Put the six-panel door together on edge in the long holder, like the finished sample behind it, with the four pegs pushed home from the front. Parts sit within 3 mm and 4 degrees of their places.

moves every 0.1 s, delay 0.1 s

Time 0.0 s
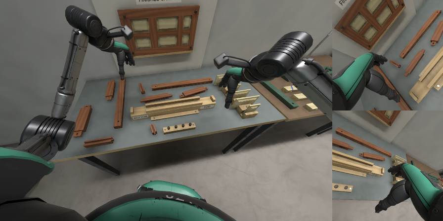C551 R553575326501600499516500599096t515488623i521606624m504606625r487607622l472604602e609561252 L453568360500600499483499401096t515512623i521394624m504394625r487393622l472396602e410574284 E510546

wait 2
Li501500500r500511501l500502501
Li502500500m501500500r500542494l502524507
Li502500500m502500500r502563467l506554496
Lr503549448l507560468
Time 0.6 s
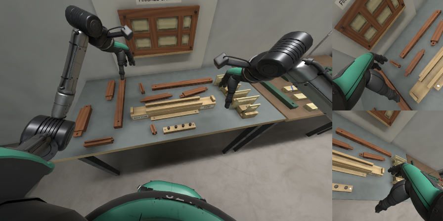C551 R553575326501600499516500599096t515488623i521606624m504606625r487607622l472604602e609561252 L453568360500600499484499401096t515512623i523395624m505394625r487425619l473413608e410574284 E510546

Lr502521458l504536455
Ll501510466
Ll500500487
Lr500500498l500499496
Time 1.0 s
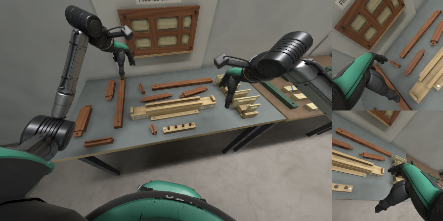C551 R553575326501600499516500599096t515488623i521606624m504606625r487607622l472604602e609561252 L453568360500600499484499401096t515512623i523394624m506394625r490461570l478462564e410574284 E510546

Lr500500498l500499497
Ri501500500r500489501l500498501 Lr500500498
Ri502500500m501500500r500458494l502476507 Lr500500498
Rm502500500r502437467l506446496 Ll501500499
Rm502500500r503451448l507440468 Lr500499499
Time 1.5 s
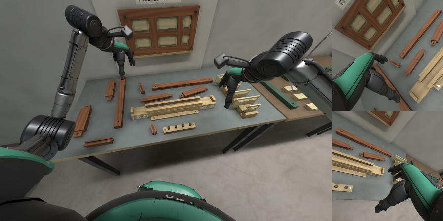C551 R553575326501600499516500599096t515488623i522605624m504606625r487598623l472602604e609561252 L453568360500600499484499401096t515512623i523394624m506394625r490461568l478461560e410574284 E510546

Ri501500500l505464455 Lr500499499
Rl501490466
Rl500501485
Rr500500498l501500496 Li500502501
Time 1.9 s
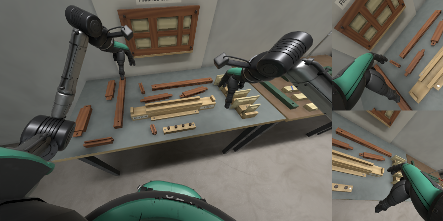C551 R553575326501600499516500599096t515488623i524605624m506606625r490539571l479538566e609561252 L453568360500600499484499401096t515512623i523394624m506394625r490460566l479461559e410574284 E510546

Rr500501496l500501497 L499499500500499500500t500494501i500508501m500506500
Rr500501496l500500499 L497498501500496500500t500489501m500512500
Rl500501499 L494496503501492499500t500492501
L492494504502488498500t500494500i501504500
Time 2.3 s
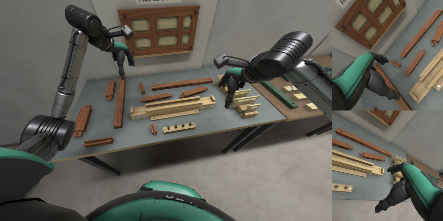C551 R553575326501600499516500599096t515488623i524605624m506606625r490540567l479539560e609561252 L452568360500600499486499401090t515506624i523402626m506400625r490460566l479461559e410574285 E510546

L490492505502484498500t500495501i500503500
L488491506502482498500t500487501i500507501m500505500r500500497l500499498
L488491506502481498500t500497500i500501500m500502500r500500499l500499500
L488491506502481498500t500504499m500499500r500500501l500500501
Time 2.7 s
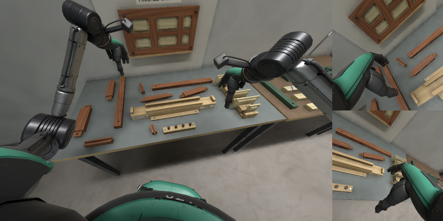C551 R553575326501600499516500599096t515488623i524605624m506606625r490540566l479539560e609561252 L449566362502600502505502400078t515499625i524406626m506406625r490460566l479461559e411573286 E510546

L488492506502481498500
L487493506502481498500
L487496506502481498500t500501500
L488500507502481498500
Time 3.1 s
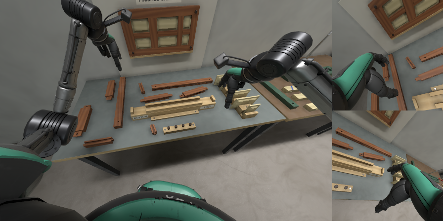C551 R553575326501600499516500599096t515488623i524605624m506606625r490540566l479539560e609561252 L443562365504600506533504406078t515500624i524406626m506406625r490460566l479461560e413571288 E510546

L488504507503481499500
L488508506502481499500
L488512506502481498500
L487516507502481498500
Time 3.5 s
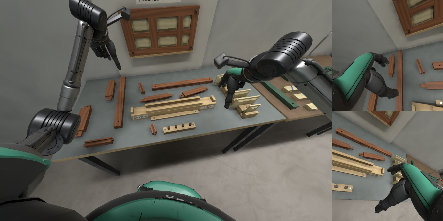C551 R553575326501600499516500599096t515488623i524605624m506606625r490540566l479539560e609561252 L437563368504599511562506422079t515500624i524406626m506406625r490460566l479461560e414571289 E510546

L487521506502481498500
L488525506502481498500
L488529506502481498500
L488533507503481498500
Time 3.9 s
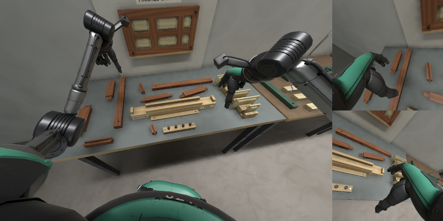C551 R553575326501600499516500599096t515488623i524605624m506606625r490540566l479539560e609561252 L432572371504599516582506443079t515500624i524406625m506406625r490460566l479461560e417574288 E510546

L488537507503481498500
L488541507502481498500e507509495
L488544506502481498500e508508496
L488546506502481498500e510508497
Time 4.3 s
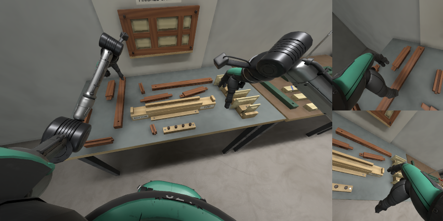C551 R553575326501600499516500599096t515488623i524605624m506606625r490540566l479539560e609561252 L426588375502598520595505469079t515500624i524406625m506406625r490460566l479461560e420579285 E510546

L488547507502481498500
L488546507502481498500
L489543506502482498500
L490541505502483499500
